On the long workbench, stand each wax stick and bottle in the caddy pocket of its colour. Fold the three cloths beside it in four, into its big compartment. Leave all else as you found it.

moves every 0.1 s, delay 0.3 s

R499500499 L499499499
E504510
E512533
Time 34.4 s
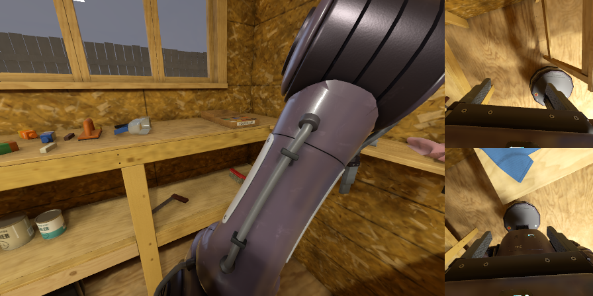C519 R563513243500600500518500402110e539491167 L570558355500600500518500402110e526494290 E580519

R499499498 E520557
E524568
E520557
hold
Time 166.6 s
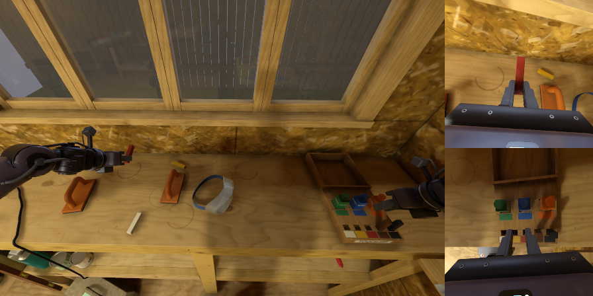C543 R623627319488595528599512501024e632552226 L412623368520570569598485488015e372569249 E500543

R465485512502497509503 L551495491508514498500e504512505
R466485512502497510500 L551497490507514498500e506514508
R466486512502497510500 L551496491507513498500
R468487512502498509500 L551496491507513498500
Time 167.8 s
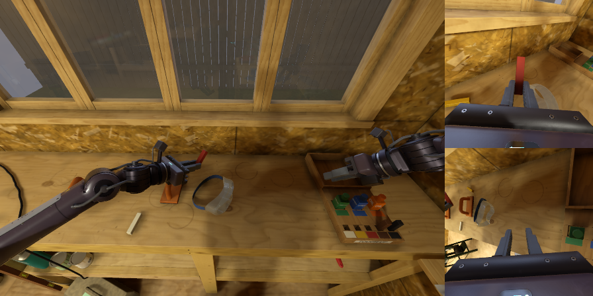C543 R583610335450581532587548515027e632553239 L481619357567543560570492429015e382587259 E500543

R482491505501499505500 L549496488508514498500
R483492504501499505500 L549496488508514498500
R485493504501499504500 L549496488507513498500
R487493504501499503500 L549496488507513498500
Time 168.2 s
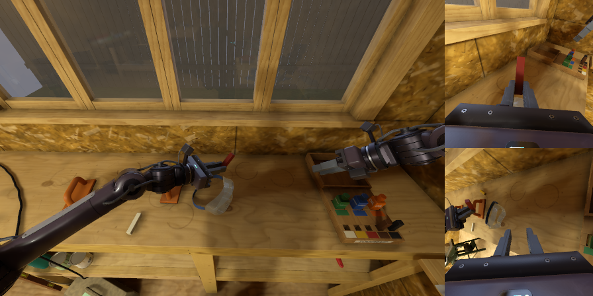C543 R574606339443576532582554518030e632553242 L505617352580535549553499415015e391595267 E500543

R488494503501499503503 L549496489507513498500
R489495502501499503500 L547497489507513499500
R491496502501499502500 L544497489507513499500
R492496501500499502500 L537496490506511498500
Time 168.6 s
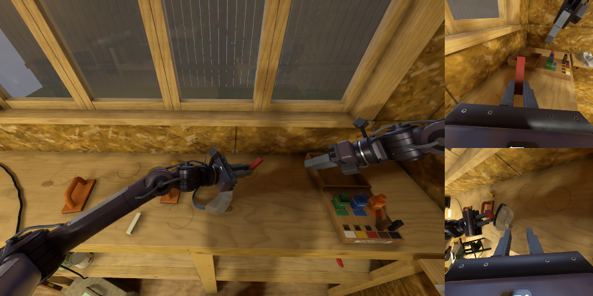C543 R568603341438572532578559520030e631553245 L527616348589528535534508406015e403601276 E500543

R493497500 L529497491504508499500
R495497500 L519498493503505499500e516495512
R497498499501500501500 L510498496502503499500e510495508
L503499497e506498504
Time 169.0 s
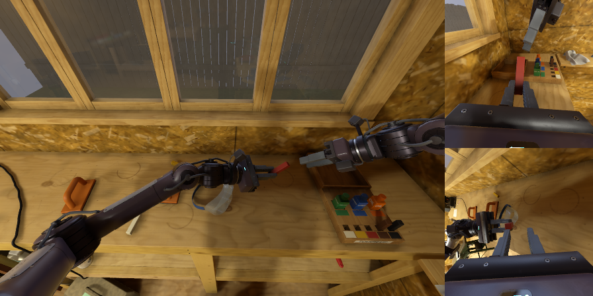C543 R564601342435569531576562521033e630554247 L546615344595523521517517403015e417602285 E500543

R498499498500500500500 Le504500502
hold
hold
hold
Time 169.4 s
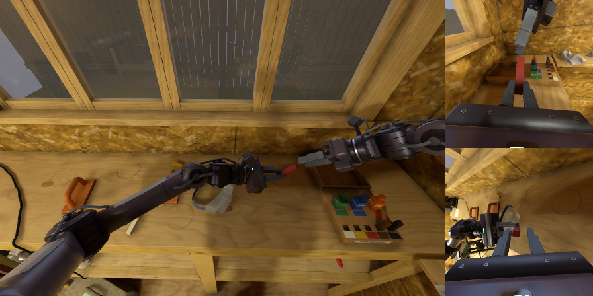C543 R563601343434568531575562522033e631554247 L551615343596523517513519403015e421601288 E500543

hold
L498499500
L497499501
hold
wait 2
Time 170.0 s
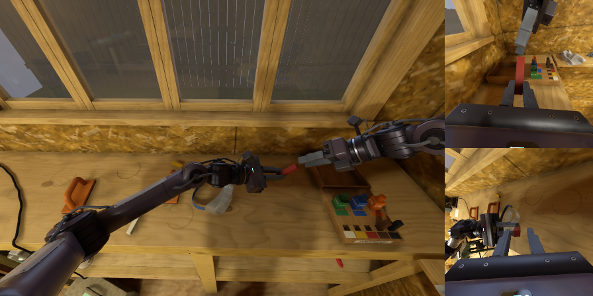C543 R563601343434568531575562522033e630554247 L551615343596523517513519403015e421601288 E500543

R496501499
R494503499
R489507499
R486511498
R484512499500500499500
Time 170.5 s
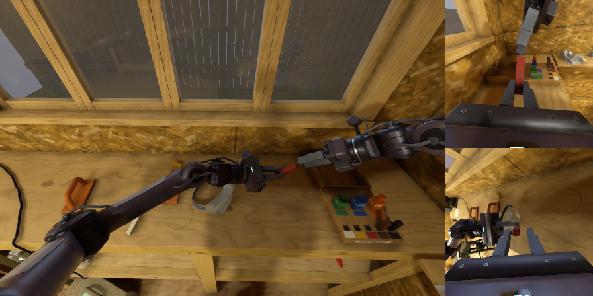C543 R563602343434568531575562521033e630554247 L550615343596523517513519403015e421601288 E500543

R485511499
R489508499
R493504499
hold
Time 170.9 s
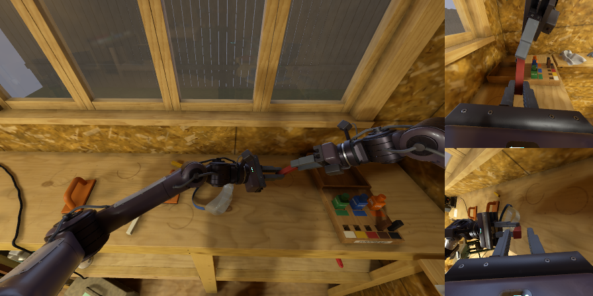C543 R558606343435569531576562521033e630555250 L550615343596523517513519403015e421601288 E500543

R498500498500499500500
R498499498500499500497
hold
R499499499
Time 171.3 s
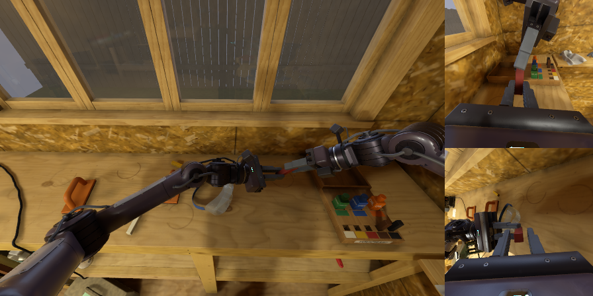C543 R555609343435569531576562521033e630555251 L550615343596523517513519403015e421601288 E500543

hold
R499499499501500500497
hold
R499499498500500500497
